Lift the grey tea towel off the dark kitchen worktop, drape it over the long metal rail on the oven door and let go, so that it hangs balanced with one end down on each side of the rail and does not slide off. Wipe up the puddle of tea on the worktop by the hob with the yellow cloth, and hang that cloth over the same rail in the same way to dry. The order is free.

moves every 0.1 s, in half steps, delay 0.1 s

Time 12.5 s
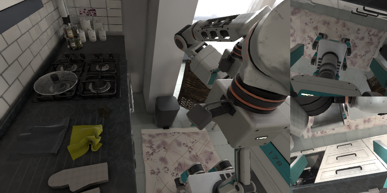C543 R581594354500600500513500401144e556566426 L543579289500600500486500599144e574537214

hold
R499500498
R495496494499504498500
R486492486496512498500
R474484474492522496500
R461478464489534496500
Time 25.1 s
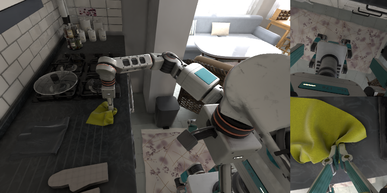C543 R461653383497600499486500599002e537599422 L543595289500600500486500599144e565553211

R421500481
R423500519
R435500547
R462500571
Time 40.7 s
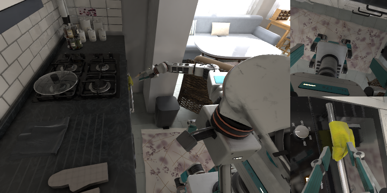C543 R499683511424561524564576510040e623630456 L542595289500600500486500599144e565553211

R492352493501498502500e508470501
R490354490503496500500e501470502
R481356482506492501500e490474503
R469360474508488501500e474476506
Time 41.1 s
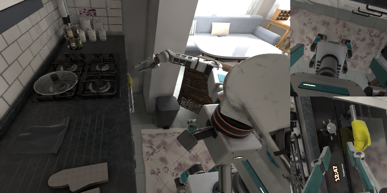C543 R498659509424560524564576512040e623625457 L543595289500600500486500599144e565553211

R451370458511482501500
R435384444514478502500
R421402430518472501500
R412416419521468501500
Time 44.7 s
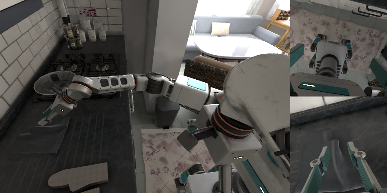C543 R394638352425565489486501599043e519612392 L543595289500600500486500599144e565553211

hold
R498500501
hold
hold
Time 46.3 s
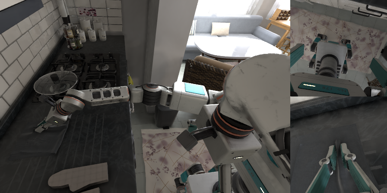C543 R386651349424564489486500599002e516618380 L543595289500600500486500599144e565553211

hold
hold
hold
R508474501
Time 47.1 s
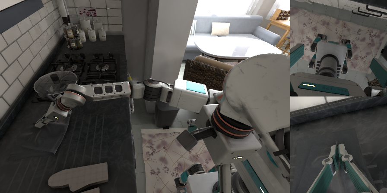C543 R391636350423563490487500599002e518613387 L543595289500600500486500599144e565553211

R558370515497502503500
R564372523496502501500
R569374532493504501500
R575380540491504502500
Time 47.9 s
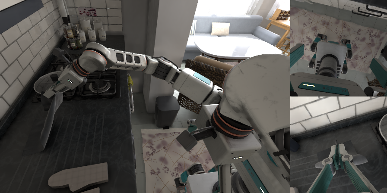C543 R414599361420559489492508599002e530596410 L542595289500600500486500599144e565553211

R588394558487508500500
R587398561486510498500
R588402565484514500500
R590412574483516498500
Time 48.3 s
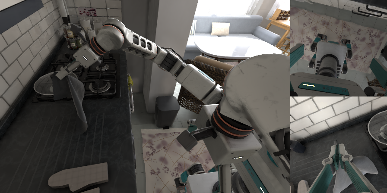C543 R430580372419558489499517599002e538590420 L542595289500600500486500599144e565553211

R592424583479520496500
R593440594476524496500
R593454603472528494500
R590468610469532494500
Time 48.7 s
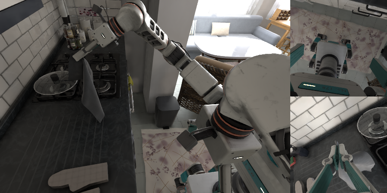C543 R444571386419558492510528595002e548588430 L543595289500600500486500599144e565553211

R589480614469534494500
R585490616468536492500
R585498616468536492500
R584500617465536492500
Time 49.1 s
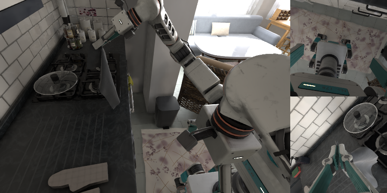C543 R459568404419559497529545585002e559591439 L543595289500600500486500599144e565553211

R584500617467536493500
R584500617467536493500
R584500617468538492500
R584502617467538491500
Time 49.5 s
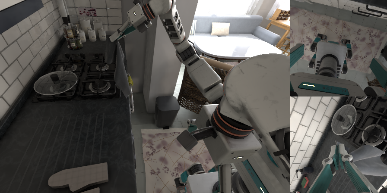C543 R473568424421561501546558567002e569595447 L543595289500600500486500599144e565553211

R581506617467538491500
R575520619467536491500
R566536621468536489500
R552560620471534490500
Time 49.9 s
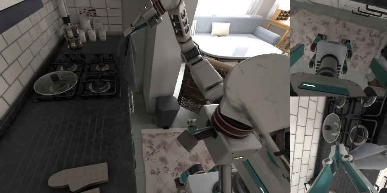C543 R488571446425566506562567540002e577600451 L543595289500600500486500599144e565553211

R539578615474532487500
R522596608477528488500
R512604598480524488500
R505602586484520490500
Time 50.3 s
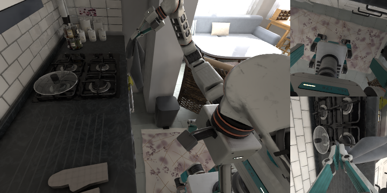C543 R491585462430571507571567522002e584608455 L542595289500600500486500599144e565553211

R502590573487516490500
R499572557491514492500
R500554541492510493500
R499532524
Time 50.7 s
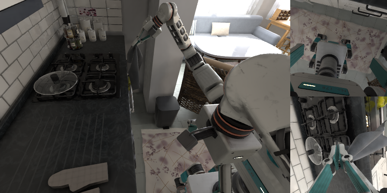C543 R492598472434575508575565512002e588613456 L543595289500600500486500599144e565553211

R500516513
hold
hold
hold
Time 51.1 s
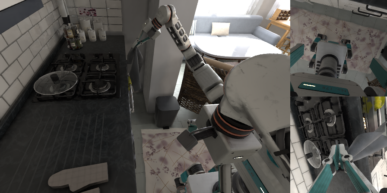C543 R492600474435576508576564510002e589614456 L543595289500600500486500599144e565553211

hold
hold
hold
hold
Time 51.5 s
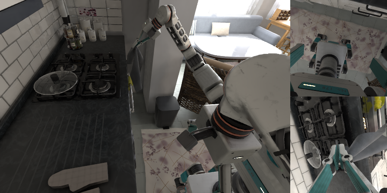C543 R492600474435576508576564510002e589614456 L543595289500600500486500599144e565553211

hold
hold
hold
hold
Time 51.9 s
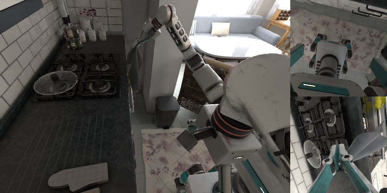C543 R492600474435576508576564510002e589614456 L543595289500600500486500599144e565553211

hold
hold
hold
hold
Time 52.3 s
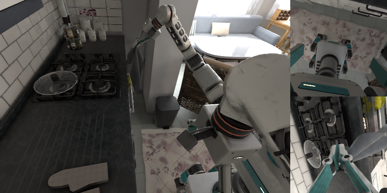C543 R492600474435576508576564510002e589614456 L543595289500600500486500599144e565553211

hold
hold
hold
hold
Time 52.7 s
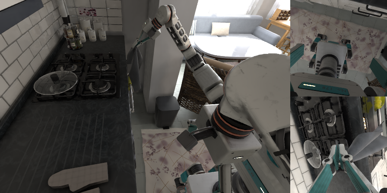C543 R492600474435576508576564510002e589614456 L543595289500600500486500599144e565553211

R482518497
R461538493
R427556489
R401564485
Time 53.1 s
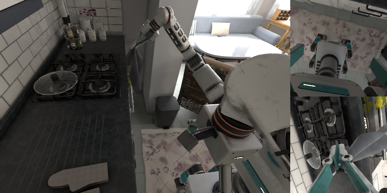C543 R486605473435576508576564510002e588614456 L543595289500600500486500599144e565553211

R385562482
R380558481
R380558481
R384564483
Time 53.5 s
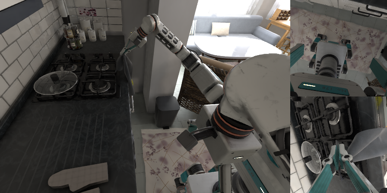C543 R467615470436576508577563510002e579611454 L543595289500600500486500599144e565553211

R389574484
R398580484
R416586488
R440584492
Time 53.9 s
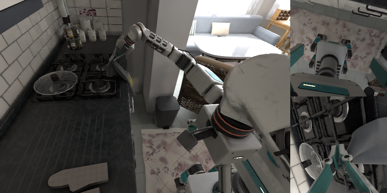C543 R448629468436576508577564510002e568611450 L542595289500600500486500599144e565553211

R489564499
R536540507
R573520511
R587514512
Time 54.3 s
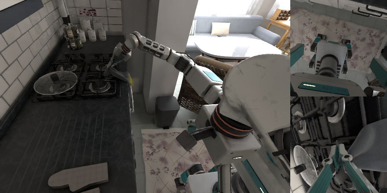C543 R452636468435575509576564510002e573615452 L543595289500600500486500599144e565553211

R590516513
R588520514
R588520514
R590524513e587522520
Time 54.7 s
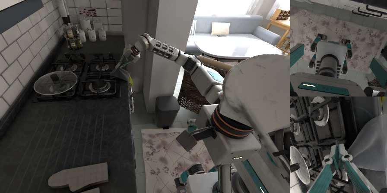C543 R466639470435575509576564511002e588618457 L542595289500600500486500599144e565553211

R587532512e587528515
R581544512
R563560508
R546578507
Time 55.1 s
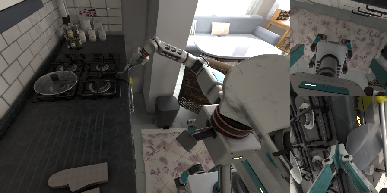C543 R480645472435575508576564511002e602622458 L542595289500600500486500599144e565554211

R525592503
R514600502
R507600499e523514500
R507604499e517516499
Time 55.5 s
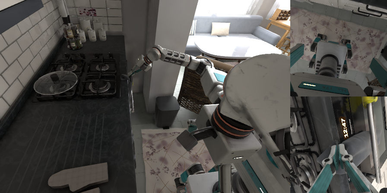C543 R484660473435576508576564510002e609624458 L543595289500600500486500599144e565553211

R514594502
R538576506
R570548511
R594532515
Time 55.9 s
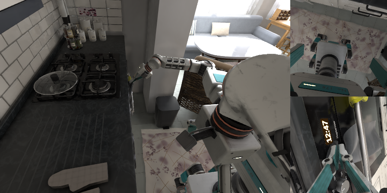C543 R489674473435575508576564511002e615627458 L543595289500600500486500599144e565553211

R605536516e601520483
R604550514e598526478
R591574511e584530476
R576594511e567532477
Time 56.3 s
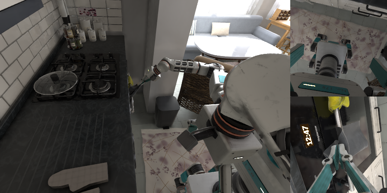C543 R506682476435575508576564511002e631630454 L543595289500600500486500599144e565553211

R552608507
R532614505
R506618501
R482616497e468528505
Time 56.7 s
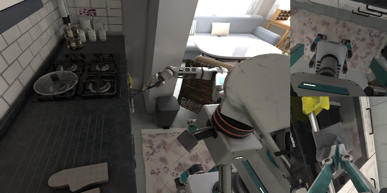C543 R512700476435576508576564510002e635635452 L543595289500600500486500599144e565553211

R464602493
R457584494
R457560494
R465542495
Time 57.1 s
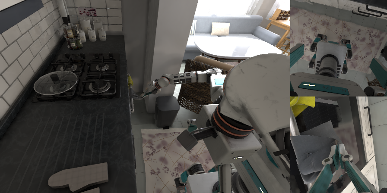C543 R506716475435576508576564510002e626638454 L543595289500600500486500599144e565553211

R478524498
hold
hold
R499500498500502500500
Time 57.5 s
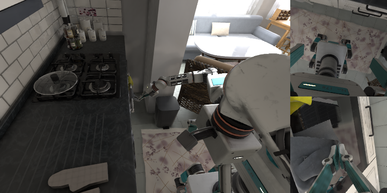C543 R503719475435576508576564511002e622638455 L543595289500600500486500599144e565553211

hold
hold
hold
hold
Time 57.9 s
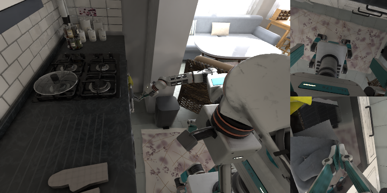C543 R503719475435576508576564510002e622638455 L543595289500600500486500599144e565553211

hold
R504504502500500500524
R511506501500500500535
R538506506e538508490
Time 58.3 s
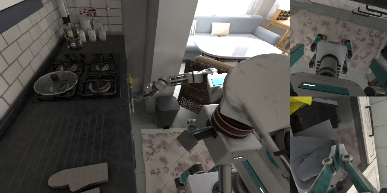C543 R503719475435576508576564510008e623638455 L542595289500600500486500599144e565553211

R562496510500500500540e560506485
R576466511500500500518e583498479
R573432511500500500508e583482479
R560410508e575472481
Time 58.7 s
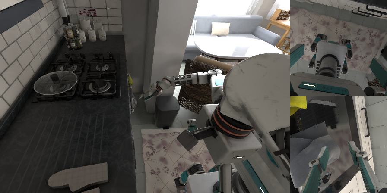C543 R515713477435576509576564510056e634638452 L543595289500600500486500599144e565553211

R546406507500498500504e559472484
R531418506
R521438504
R511462501
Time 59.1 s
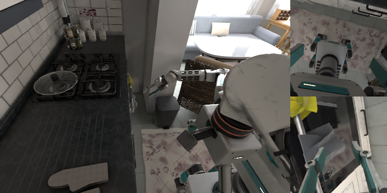C543 R521701478435576508576564510060e643634450 L543595289500600500486500599144e565553211

hold
hold
hold
R500500500
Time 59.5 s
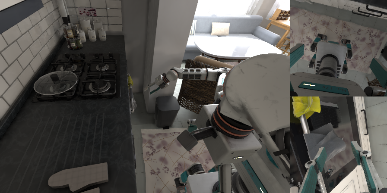C543 R521699478435576508576564510060e644633449 L543595289500600500486500599144e565553211

hold
hold
hold
hold
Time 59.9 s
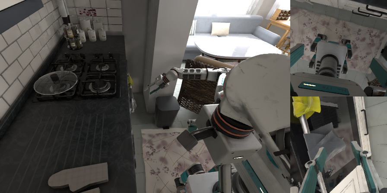C543 R521699478435576508576564510060e644633449 L543595289500600500486500599144e565553211

hold
hold
hold
hold
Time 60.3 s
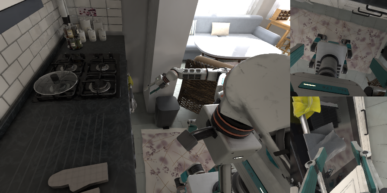C543 R521699478435576508576564510060e644633449 L543595289500600500486500599144e565553211

hold
hold
hold
hold
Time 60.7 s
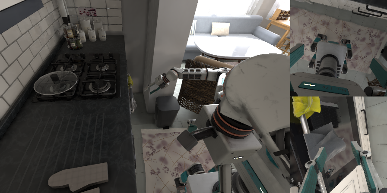C543 R521699478435576508576564510060e644633449 L543595289500600500486500599144e565553211

hold
hold
hold
hold
